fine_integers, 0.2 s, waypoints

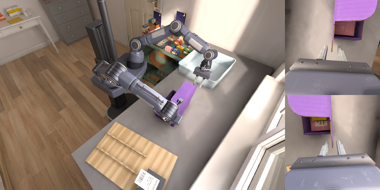R 636 -188 189, 0 37 -93, 100 1 1, 27. L 638 161 189, 1 -38 -93, -100 1 -2, 32. Base. Camera 773 -610 953, -41 47 -78, 79 61 -5
63579,-18833,18854,-20023,-20288,-3955,2659,63759,16082,18884,20017,-20292,4090,3245,0,0,0

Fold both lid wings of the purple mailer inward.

63588,-18843,18800,-20070,-20276,-3998,2330,63769,16097,18830,20024,-20287,4095,2946,-6,-4,1
